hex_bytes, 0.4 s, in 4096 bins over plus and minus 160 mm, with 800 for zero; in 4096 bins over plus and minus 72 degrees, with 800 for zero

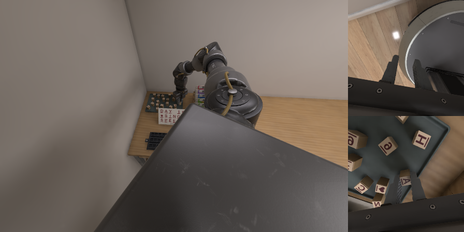R 47 690 672, 0 100 0, 81 0 59, 19. L -155 1093 -277, 0 100 -1, 53 0 85, 30. Base. Head -58 53. Camera 1572, 0 79 61, 100 0 0

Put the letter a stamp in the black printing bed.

7F27F85CB8008017EAEB7800800800800800800BA3800800800800800
